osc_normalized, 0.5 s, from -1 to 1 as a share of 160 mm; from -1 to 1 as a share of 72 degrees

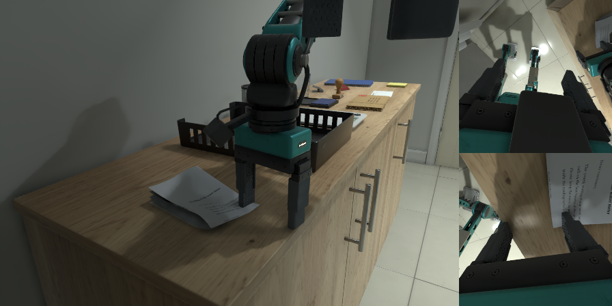R 389 -292 744, 1 -1 -100, 58 -82 1, 80. L 402 -76 993, 0 0 -100, 0 -100 0, 94. Camera 521 124 987, -17 -93 -34, -98 19 -3

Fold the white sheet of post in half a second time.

[0.194, 0.140, 0.316, 0.000, 0.000, 0.000, -0.70, 0.000, 0.000, 0.000, 0.000, 0.000, 0.000, -1.00]
